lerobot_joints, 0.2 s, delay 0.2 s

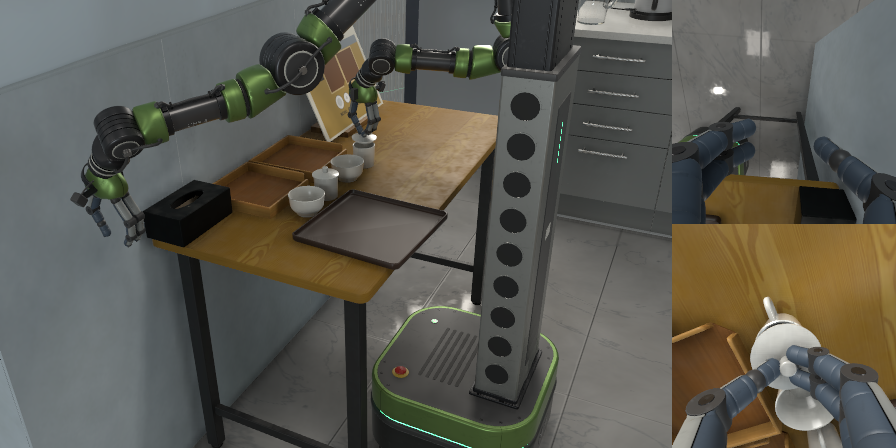R joints -22 -17 112 -25 -63 -138, 398 -137 112, -1 1 -100, -97 25 1, 5, tips 0 -11 145, 12 11 146, -12 12 147. L joints 53 44 39 36 -64 116, 520 714 171, -2 -4 -100, 100 -1 -2, 52, tips 0 36 145, 12 -33 146, -12 -33 146. Torso joints 725. Base. Camera -438 1542 826, 43 -77 -48, -88 -47 -3
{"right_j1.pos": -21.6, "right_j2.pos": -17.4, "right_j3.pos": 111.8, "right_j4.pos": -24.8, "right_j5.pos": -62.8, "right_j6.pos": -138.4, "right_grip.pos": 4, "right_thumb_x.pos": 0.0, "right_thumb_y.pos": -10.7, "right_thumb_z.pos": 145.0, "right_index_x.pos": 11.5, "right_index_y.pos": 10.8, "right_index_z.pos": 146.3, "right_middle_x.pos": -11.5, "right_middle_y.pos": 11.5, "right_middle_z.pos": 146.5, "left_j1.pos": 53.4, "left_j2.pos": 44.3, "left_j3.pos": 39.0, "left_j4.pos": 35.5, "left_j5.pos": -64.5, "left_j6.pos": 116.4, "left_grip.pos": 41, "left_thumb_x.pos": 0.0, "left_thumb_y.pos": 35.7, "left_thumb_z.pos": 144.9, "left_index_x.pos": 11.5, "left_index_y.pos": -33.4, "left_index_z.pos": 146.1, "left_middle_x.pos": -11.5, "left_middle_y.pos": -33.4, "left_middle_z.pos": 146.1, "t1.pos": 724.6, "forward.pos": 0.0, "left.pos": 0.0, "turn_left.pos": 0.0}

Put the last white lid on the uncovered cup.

{"right_j1.pos": -21.4, "right_j2.pos": -17.4, "right_j3.pos": 111.5, "right_j4.pos": -25.0, "right_j5.pos": -62.3, "right_j6.pos": -138.5, "right_grip.pos": 0, "right_thumb_x.pos": 0.0, "right_thumb_y.pos": -3.0, "right_thumb_z.pos": 142.0, "right_index_x.pos": 11.5, "right_index_y.pos": 4.9, "right_index_z.pos": 144.2, "right_middle_x.pos": -11.5, "right_middle_y.pos": 4.7, "right_middle_z.pos": 144.4, "left_j1.pos": 53.4, "left_j2.pos": 44.3, "left_j3.pos": 39.1, "left_j4.pos": 35.5, "left_j5.pos": -64.5, "left_j6.pos": 116.4, "left_grip.pos": 41, "left_thumb_x.pos": 0.0, "left_thumb_y.pos": 36.0, "left_thumb_z.pos": 144.9, "left_index_x.pos": 11.5, "left_index_y.pos": -33.5, "left_index_z.pos": 146.1, "left_middle_x.pos": -11.5, "left_middle_y.pos": -33.3, "left_middle_z.pos": 146.1, "t1.pos": 724.6, "forward.pos": 0.0, "left.pos": 0.0, "turn_left.pos": 0.0}
